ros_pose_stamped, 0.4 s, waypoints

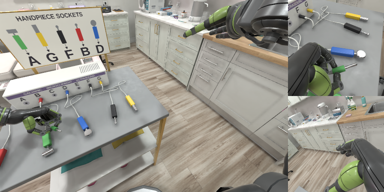R 443 -273 1216, 80 32 -50, 42 -90 9, 96, tips 15 -12 123, 21 106 124, 4 106 125, -13 107 122, -28 104 102. L 408 268 902, -39 -45 -80, -81 58 7, 2, tips 18 -34 106, 18 -58 108, 6 -44 64, -10 -42 58, -21 -40 52. Base. Camera 101 -18 1307, 70 -17 -69, -23 -97 0
right_pose: {position: {x: 0.4432, y: -0.2733, z: 1.2164}, orientation: {x: -0.840, y: -0.207, z: -0.496, w: 0.071}}
right_gripper: {position: 0.0960}
right_thumb: {thumb_x: 0.0149, thumb_y: -0.0120, thumb_z: 0.1231}
right_index: {index_x: 0.0211, index_y: 0.1057, index_z: 0.1242}
right_middle: {middle_x: 0.0039, middle_y: 0.1063, middle_z: 0.1253}
right_ring: {ring_x: -0.0126, ring_y: 0.1067, ring_z: 0.1216}
right_little: {little_x: -0.0282, little_y: 0.1044, little_z: 0.1022}
left_pose: {position: {x: 0.4079, y: 0.2676, z: 0.9018}, orientation: {x: 0.446, y: -0.837, z: 0.114, w: 0.295}}
left_gripper: {position: 0.0022}
left_thumb: {thumb_x: 0.0178, thumb_y: -0.0339, thumb_z: 0.1060}
left_index: {index_x: 0.0182, index_y: -0.0582, index_z: 0.1082}
left_middle: {middle_x: 0.0065, middle_y: -0.0440, middle_z: 0.0643}
left_ring: {ring_x: -0.0099, ring_y: -0.0417, ring_z: 0.0576}
left_little: {little_x: -0.0214, little_y: -0.0404, little_z: 0.0525}
base: {forward: 0.0000, left: 0.0000, turn_left: 0.000}

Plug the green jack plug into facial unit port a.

right_pose: {position: {x: 0.4433, y: -0.2734, z: 1.2163}, orientation: {x: -0.840, y: -0.206, z: -0.496, w: 0.071}}
left_pose: {position: {x: 0.4316, y: 0.3110, z: 0.9178}, orientation: {x: 0.665, y: -0.634, z: 0.178, w: 0.352}}
left_gripper: {position: 0.0000}
left_thumb: {thumb_x: 0.0179, thumb_y: -0.0360, thumb_z: 0.1047}
left_index: {index_x: 0.0184, index_y: -0.0546, index_z: 0.1065}
left_middle: {middle_x: 0.0064, middle_y: -0.0440, middle_z: 0.0646}
left_ring: {ring_x: -0.0100, ring_y: -0.0424, ring_z: 0.0574}
left_little: {little_x: -0.0209, little_y: -0.0405, little_z: 0.0523}
base: {forward: 0.0002, left: 0.0000, turn_left: -0.001}
